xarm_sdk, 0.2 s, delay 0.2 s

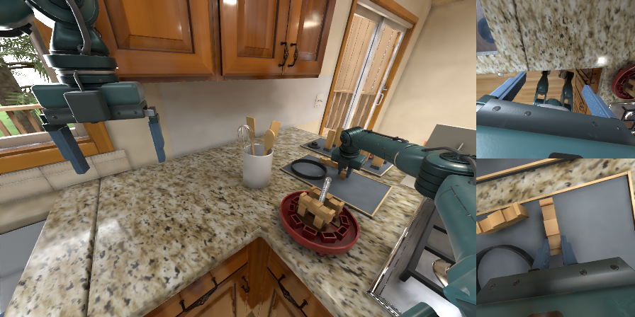R 529 -666 37, 13 -35 -93, -94 -33 -1, 21. L 408 85 301, 0 0 -100, 0 -100 0, 110. Base. Camera 116 -29 434, 83 -28 -48, -31 -95 0
right.set_servo_cartesian([529.3, -665.7, 36.9, -179.4, -22.0, -70.8])
right.set_gripper_position(163)
left.set_servo_cartesian([407.9, 85.2, 300.9, 180.0, 0.0, 0.1])
left.set_gripper_position(850)
base.move(0.0, 0.0, 0.0)

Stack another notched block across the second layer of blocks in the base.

right.set_servo_cartesian([524.2, -647.8, 77.1, -179.3, -22.0, -70.8])
right.set_gripper_position(86)
